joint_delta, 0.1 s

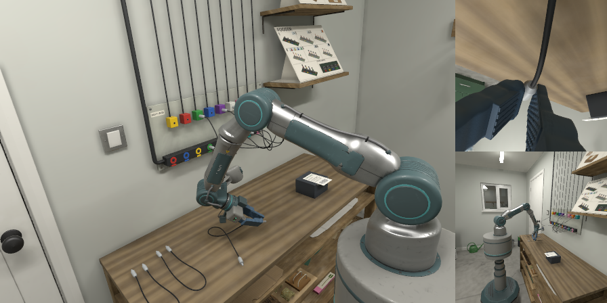R joints -12 59 92 145 -73 1, 508 -39 81, -41 -65 -64, 65 -70 30, 9. Torso joints 247. Base. Camera -81 679 716, 67 -66 -35, -72 -69 -9

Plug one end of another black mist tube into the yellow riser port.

R476454557443533508491 B500500500
